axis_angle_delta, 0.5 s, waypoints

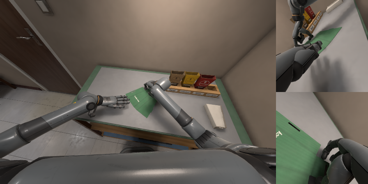R 572 -117 19, 3 -3 -100, 91 41 1, 25, tips 17 18 108, 27 75 109, 6 45 65, -13 42 58. L 430 142 25, 5 -14 -99, -34 93 -15, 28, tips 58 -103 74, 33 -143 96, 6 -153 101, -22 -144 97. Base. Camera 124 -3 631, 59 -2 -81, -4 -100 0

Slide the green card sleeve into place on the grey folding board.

right position: 0.0 0.1 -1.1; rotation: 0.78 0.48 -0.40 2.5; gripper: 1.0; thumb: 0.0 0.3 -0.1; index: -0.1 -0.3 -0.1; middle: 0.0 0.0 0.0; ring: 0.0 0.0 0.0
left position: 0.4 -0.7 -1.3; rotation: 0.01 -0.97 0.24 0.3; gripper: 2.8; thumb: 0.0 0.0 0.0; index: 0.0 0.0 0.0; middle: 0.0 0.0 0.0; ring: 0.0 0.1 0.0
base: 0.0 0.0 0.0
